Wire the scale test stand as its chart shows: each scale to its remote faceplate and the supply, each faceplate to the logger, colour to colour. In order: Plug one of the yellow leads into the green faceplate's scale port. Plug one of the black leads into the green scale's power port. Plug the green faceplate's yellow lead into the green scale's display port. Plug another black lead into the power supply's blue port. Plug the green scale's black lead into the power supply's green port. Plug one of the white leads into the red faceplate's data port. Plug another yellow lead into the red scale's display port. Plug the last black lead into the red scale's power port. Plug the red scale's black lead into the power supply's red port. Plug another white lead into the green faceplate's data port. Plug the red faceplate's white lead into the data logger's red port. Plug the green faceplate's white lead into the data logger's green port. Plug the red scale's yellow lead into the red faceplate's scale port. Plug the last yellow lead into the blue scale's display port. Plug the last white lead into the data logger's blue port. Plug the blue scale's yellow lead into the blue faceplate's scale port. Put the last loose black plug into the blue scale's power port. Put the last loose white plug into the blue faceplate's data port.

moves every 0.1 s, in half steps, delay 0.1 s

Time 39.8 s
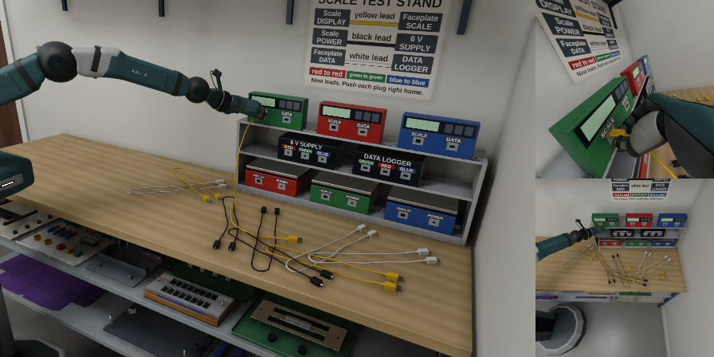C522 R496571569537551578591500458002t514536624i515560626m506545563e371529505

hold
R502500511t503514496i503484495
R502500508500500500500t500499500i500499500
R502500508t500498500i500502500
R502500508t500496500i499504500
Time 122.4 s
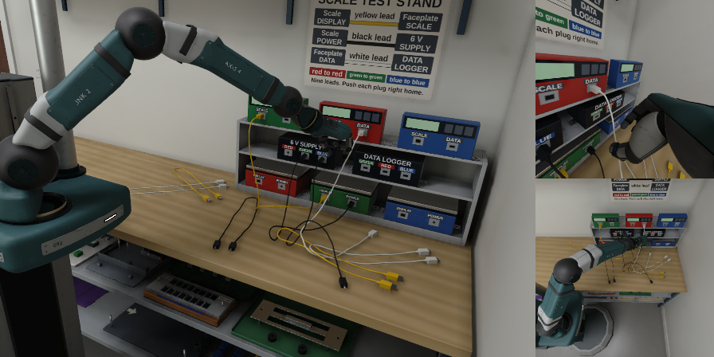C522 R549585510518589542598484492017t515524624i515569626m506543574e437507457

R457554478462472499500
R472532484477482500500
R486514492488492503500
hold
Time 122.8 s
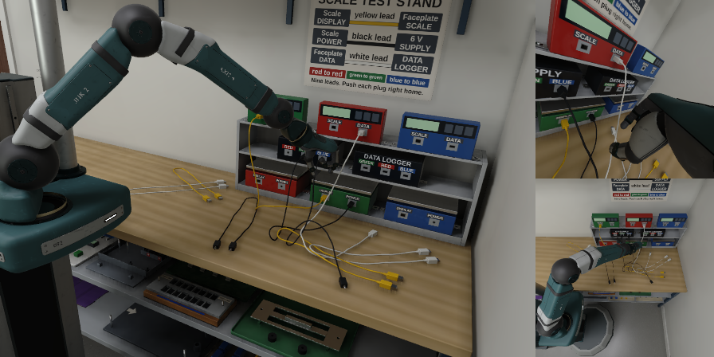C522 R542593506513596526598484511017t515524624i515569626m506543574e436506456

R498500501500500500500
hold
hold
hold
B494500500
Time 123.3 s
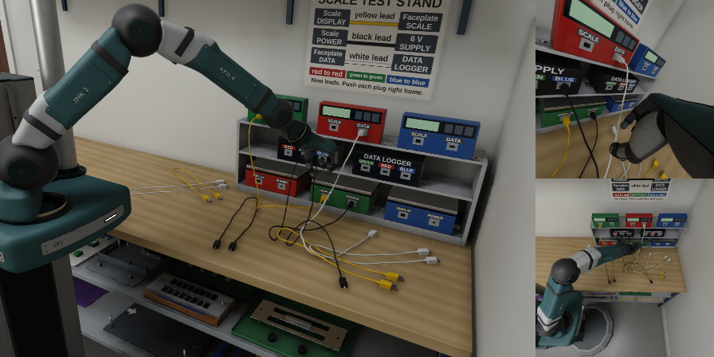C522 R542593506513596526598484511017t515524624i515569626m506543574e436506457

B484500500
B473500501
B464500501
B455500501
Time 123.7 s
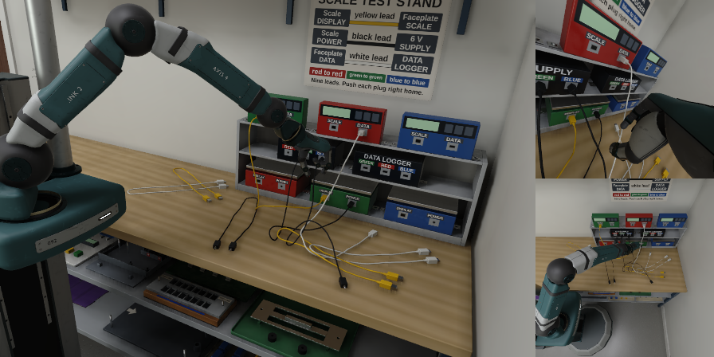C522 R535593510513596527598484511017t515524624i515569626m506543574e426506461

B447500501
B441500501
B436500501
B434500501
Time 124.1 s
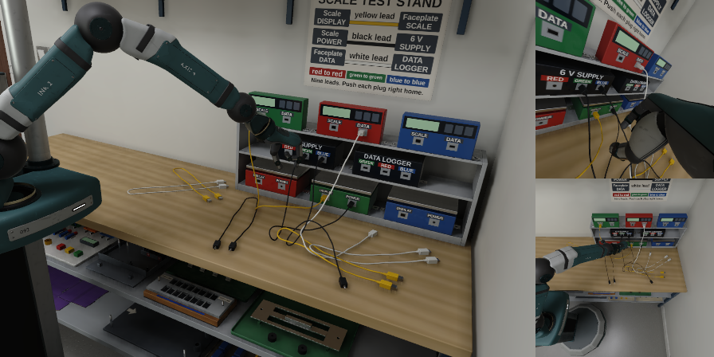C522 R513593520513596527598484511017t515524624i515569626m506543574e403506473

B434500501
B435500501
B438500501
B444500501
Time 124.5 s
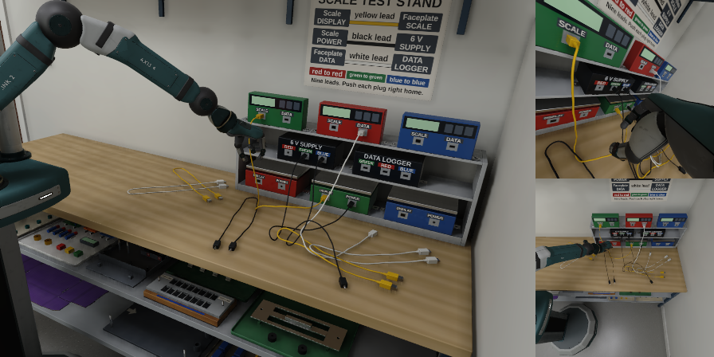C522 R487593533513596527598484511017t515524624i515569626m506543574e378506485

B451500501
B459500501
R502500499 B468500501
B478500501
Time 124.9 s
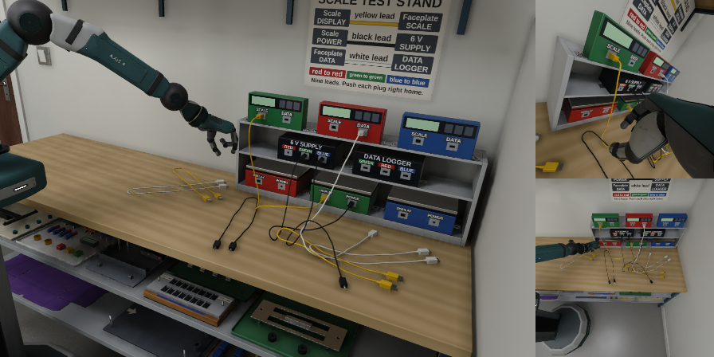C522 R468593543513596527598483512017t515524624i515569626m506543574e361506493

B490500500
hold
hold
hold
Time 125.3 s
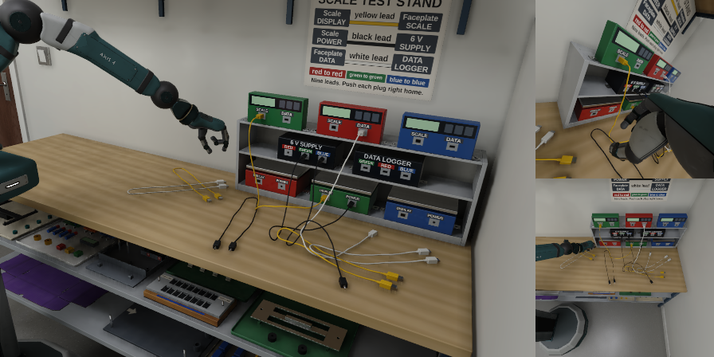C522 R465593545513596527598484512017t515524624i515569626m506543574e359506495

hold
R495510507496494500500
R492528514488488500500
R487558521479478500500
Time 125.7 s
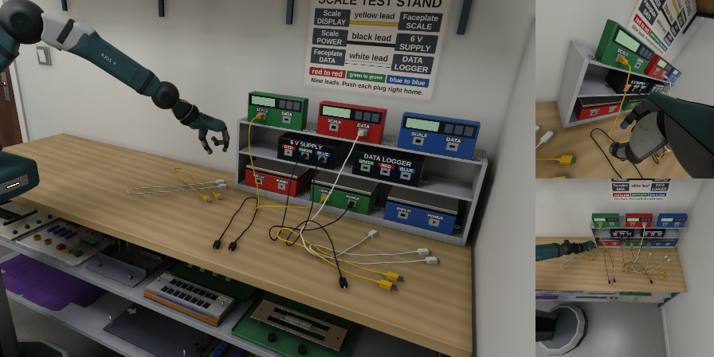C522 R464595546512596524598484515017t515524624i515569626m506543574e360507496

R485586525472470500500
R486606524468464500500
R488614523468462500500
R485610522470464501500
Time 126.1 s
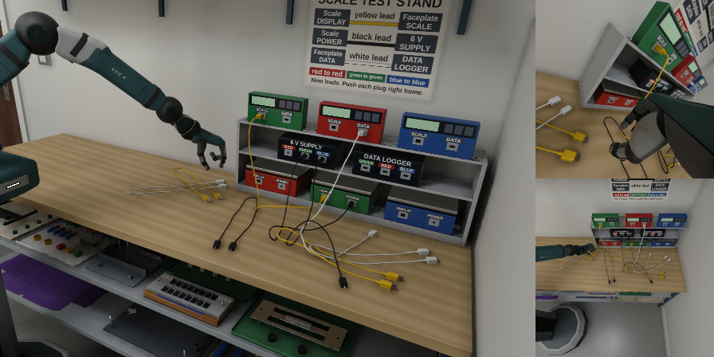C522 R462615550508600506591490540017t515524624i515569626m506543574e367517502

R487600521475468501500
R489572518483476498500
R493542511490486499500
R496520505496492500500
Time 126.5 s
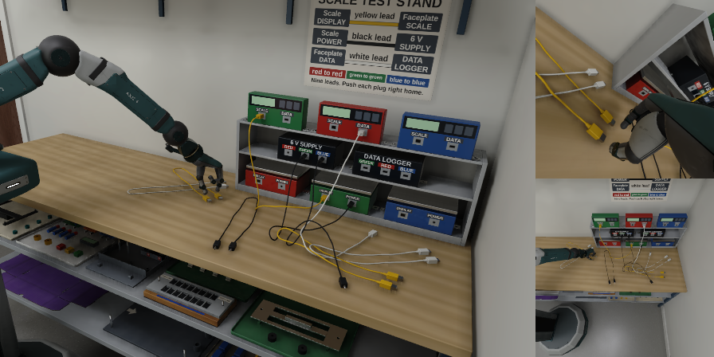C522 R459634553509599491580499559017t515524624i515569626m506543574e372527507

R497508502
R498502501500500500500
hold
hold
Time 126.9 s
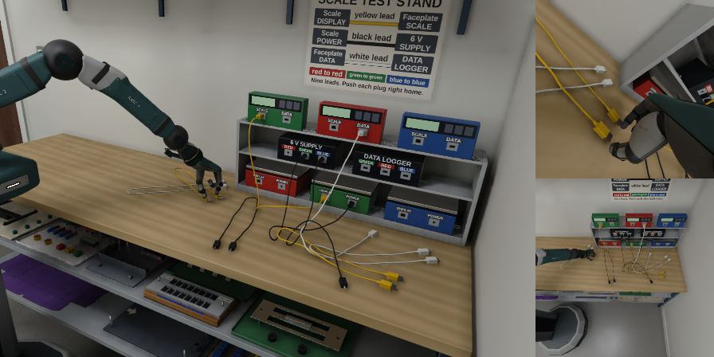C522 R459636554509599489579500561017t515524624i515569626m506543574e372528507

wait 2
R496502505500498500500t500502500i500497500
R490506510t501506499i501493499m500500498
R483512519500496500500t500501500i500498500m500501500
R480516521500494500500t500505499i500495499m500500499
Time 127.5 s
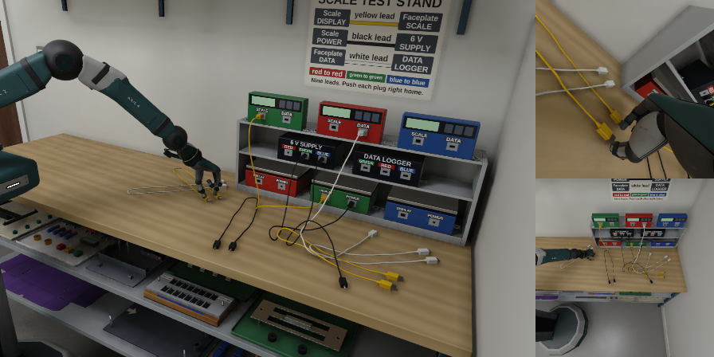C522 R457637556509599489578500563012t515528624i516565625m506543573e372528508

R483520519t500499501i499502501m500500501
R489520513500498500500i499502500
R492514507500498500500
R496508505t500499500
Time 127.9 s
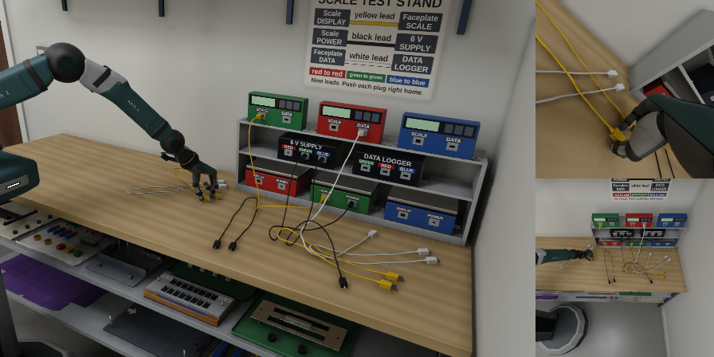C522 R454641559509599489577500564013t515527624i515567625m507543574e372530510

hold
hold
Rt501505500i500496500
hold
hold
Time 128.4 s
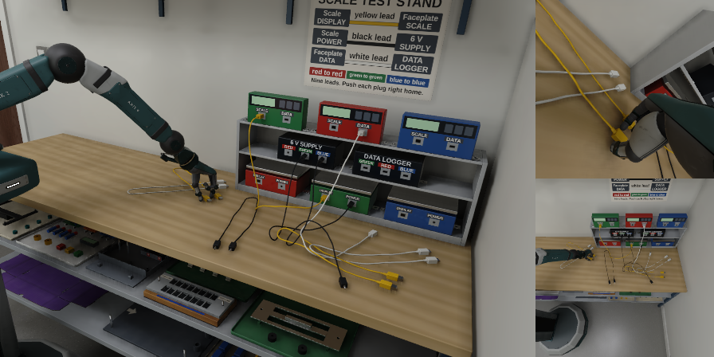C522 R454641559509599489576500565012t514528624i515566625m507543574e372530510

Rt501505500i501495500
Rt501505500i501495500
Rt501505500
Rt500506500i500495500
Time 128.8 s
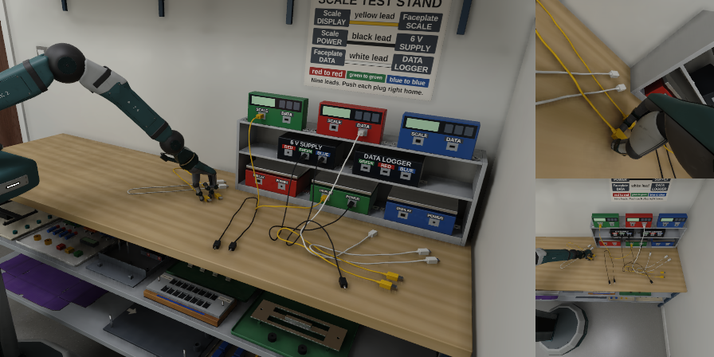C522 R454641559509599489576500565006t515531625i516561626m507543574e372530510

Rt501504499i500497499
Rt501508498i501494498m500500498
Rt502512496i502490496m500500497
hold
Rt501513496i501490497m500500497
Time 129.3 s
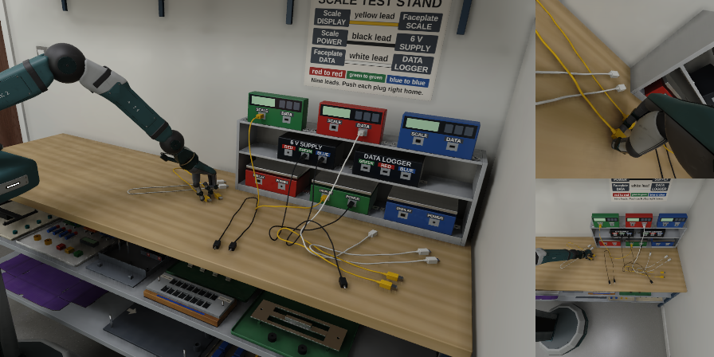C522 R454641559509599489576500565004t515533625i516559625m507543572e372530510

Rm500500497
Rm500500497
Rt502512497m500500497
R500502500
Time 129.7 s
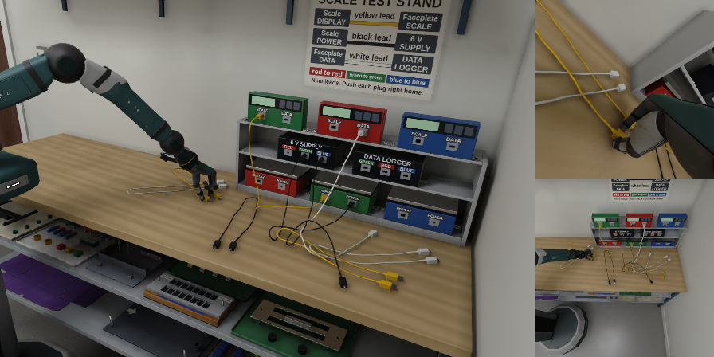C522 R454641559509599489576500565004t514533625i516559625m507544568e372530510

R500494500m500500497
R499484498
R499470498495492499500m500500497
R499466498487484501500t501508498i501492498m500500497
